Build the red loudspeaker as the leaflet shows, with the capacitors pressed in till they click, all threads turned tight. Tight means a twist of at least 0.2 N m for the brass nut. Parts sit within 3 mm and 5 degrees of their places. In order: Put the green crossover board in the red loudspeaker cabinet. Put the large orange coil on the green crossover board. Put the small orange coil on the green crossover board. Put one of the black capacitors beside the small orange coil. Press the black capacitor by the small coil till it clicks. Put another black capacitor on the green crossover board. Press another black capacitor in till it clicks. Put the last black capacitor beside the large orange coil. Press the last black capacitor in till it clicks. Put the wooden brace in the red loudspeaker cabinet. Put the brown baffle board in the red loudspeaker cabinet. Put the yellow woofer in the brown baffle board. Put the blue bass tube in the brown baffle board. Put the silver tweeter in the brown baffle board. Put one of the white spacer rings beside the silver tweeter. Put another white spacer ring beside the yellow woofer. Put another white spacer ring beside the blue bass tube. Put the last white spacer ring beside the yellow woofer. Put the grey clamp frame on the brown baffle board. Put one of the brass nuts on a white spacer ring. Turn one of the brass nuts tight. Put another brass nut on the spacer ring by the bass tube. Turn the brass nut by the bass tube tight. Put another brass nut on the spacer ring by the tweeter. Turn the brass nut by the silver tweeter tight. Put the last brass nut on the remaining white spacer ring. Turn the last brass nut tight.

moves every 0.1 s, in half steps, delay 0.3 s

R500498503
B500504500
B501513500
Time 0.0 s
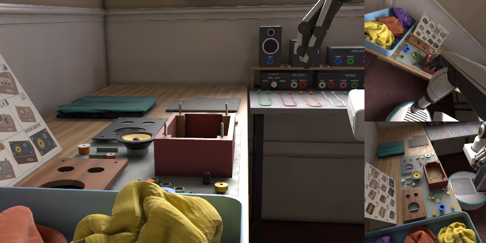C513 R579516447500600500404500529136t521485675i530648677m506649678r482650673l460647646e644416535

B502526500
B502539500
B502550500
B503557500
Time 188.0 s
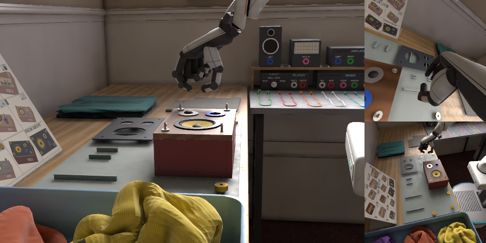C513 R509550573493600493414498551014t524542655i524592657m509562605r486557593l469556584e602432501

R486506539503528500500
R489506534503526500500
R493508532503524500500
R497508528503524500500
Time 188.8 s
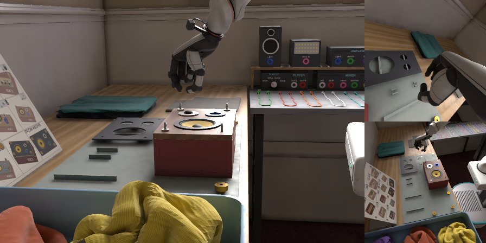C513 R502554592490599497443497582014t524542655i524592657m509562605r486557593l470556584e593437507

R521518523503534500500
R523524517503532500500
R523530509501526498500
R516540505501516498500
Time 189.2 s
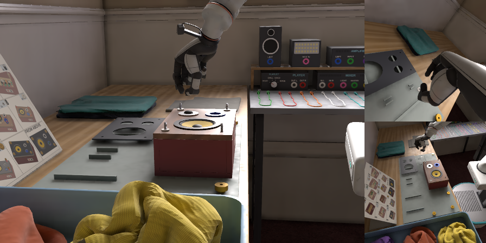C513 R504558599489599500466496594014t524542655i524592657m509562605r486557593l470556584e590439509

R509546502
R504534498
hold
hold
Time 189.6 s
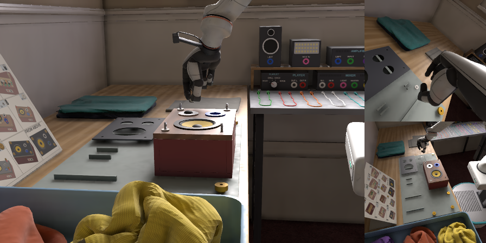C513 R507566600490599501478496598014t524542655i524592657m509562605r486557593l470556584e587442511

hold
R501498498
hold
hold
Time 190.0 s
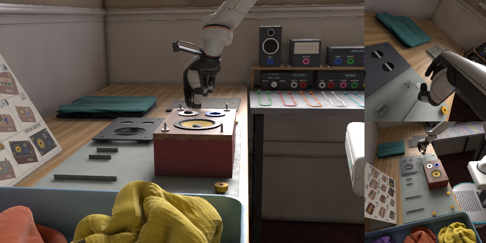C513 R507568600490599502478496597014t524542655i524592657m509562605r486557593l470556584e586442512

hold
R503496500
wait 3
R498518499
R496536499
R496548499
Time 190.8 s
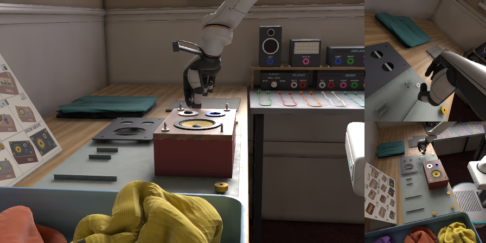C513 R507568600490599502478496597014t524542655i524592657m509562605r486557593l470556584e586442512

R497548500
R498542499
R500530500
R501514498
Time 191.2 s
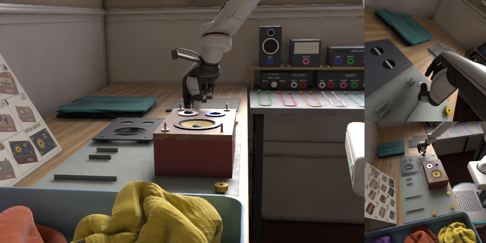C513 R506576600490600501478496597014t524542655i524592657m509562605r486557593l470556584e582446515

hold
R501498498
hold
Rt500503500i500497500
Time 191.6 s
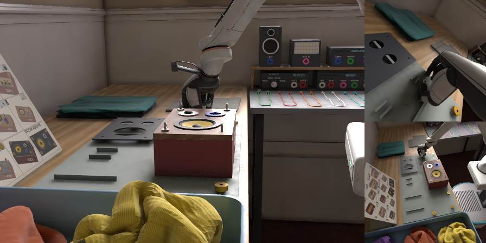C513 R506582600490599502478496597014t524542655i524592657m509562605r486557593l470556584e580448517

Rt500505500i501494500
hold
Rt500503500i501494500
Rt500502500i500494500
Rt500502500i500494500
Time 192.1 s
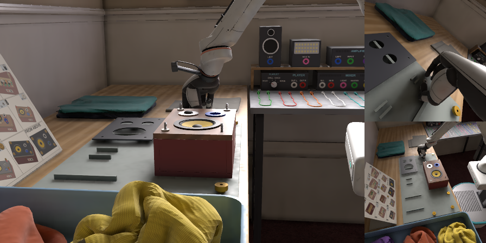C513 R506582600490599502478496597008t524545655i525588657m509562605r486557593l470556584e580448517

Rt500503500i501494500
Rt500504500i501494500
Rt500500499i500498499
Rt500503498i500496497m500500499r500500499l501500499
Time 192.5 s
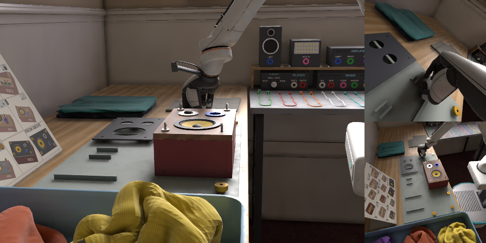C513 R506582600490599502478496597002t524548655i526582657m509562605r486557593l470556584e580448517

Rt501506496i501494495m500500495r500500496l501500496
Rt501508496i501493495
R503494500i501493496m500500495r500500496l501501496
R503468500t501508497i501493497m500500496r500500496l501501496
